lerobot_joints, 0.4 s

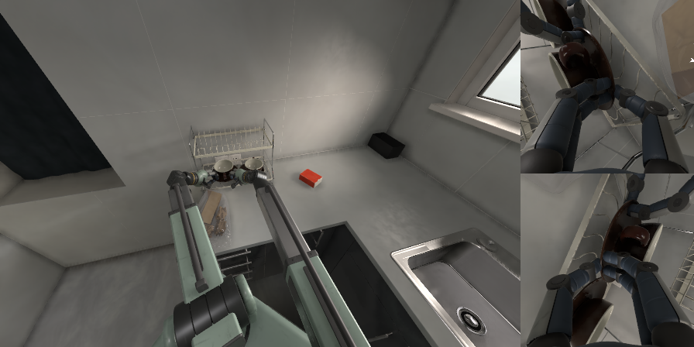R joints -48 87 258 35 -38 -56, 565 528 100, 25 80 -55, -6 58 81, 0, tips 0 -13 144, 12 3 144, -12 1 145. L joints 60 87 96 51 -65 -87, 507 610 99, 80 -2 -60, -58 23 -78, 0, tips 0 14 145, 12 -3 144, -12 -1 144. Torso joints 556. Camera 33 45 745, 65 38 -66, 51 -86 0
{"right_j1.pos": -47.9, "right_j2.pos": 86.6, "right_j3.pos": 258.1, "right_j4.pos": 34.6, "right_j5.pos": -37.9, "right_j6.pos": -55.9, "right_grip.pos": 0, "right_thumb_x.pos": 0.0, "right_thumb_y.pos": -13.3, "right_thumb_z.pos": 144.2, "right_index_x.pos": 11.5, "right_index_y.pos": 2.6, "right_index_z.pos": 144.4, "right_middle_x.pos": -11.5, "right_middle_y.pos": 1.1, "right_middle_z.pos": 145.3, "left_j1.pos": 59.6, "left_j2.pos": 86.7, "left_j3.pos": 96.2, "left_j4.pos": 50.7, "left_j5.pos": -65.2, "left_j6.pos": -87.0, "left_grip.pos": 0, "left_thumb_x.pos": 0.0, "left_thumb_y.pos": 14.3, "left_thumb_z.pos": 144.7, "left_index_x.pos": 11.5, "left_index_y.pos": -2.7, "left_index_z.pos": 144.1, "left_middle_x.pos": -11.5, "left_middle_y.pos": -0.6, "left_middle_z.pos": 143.8, "t1.pos": 556.0}

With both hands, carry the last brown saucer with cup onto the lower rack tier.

{"right_j1.pos": -48.7, "right_j2.pos": 84.8, "right_j3.pos": 271.0, "right_j4.pos": 33.9, "right_j5.pos": -35.1, "right_j6.pos": -56.1, "right_grip.pos": 0, "right_thumb_x.pos": 0.0, "right_thumb_y.pos": 11.0, "right_thumb_z.pos": 130.8, "right_index_x.pos": 11.5, "right_index_y.pos": -17.2, "right_index_z.pos": 133.5, "right_middle_x.pos": -11.5, "right_middle_y.pos": -14.2, "right_middle_z.pos": 136.6, "left_j1.pos": 59.3, "left_j2.pos": 84.2, "left_j3.pos": 103.1, "left_j4.pos": 50.8, "left_j5.pos": -61.1, "left_j6.pos": -89.0, "left_grip.pos": 0, "left_thumb_x.pos": 0.0, "left_thumb_y.pos": -10.2, "left_thumb_z.pos": 131.4, "left_index_x.pos": 11.5, "left_index_y.pos": 15.3, "left_index_z.pos": 135.1, "left_middle_x.pos": -11.5, "left_middle_y.pos": 13.0, "left_middle_z.pos": 135.3, "t1.pos": 556.2}
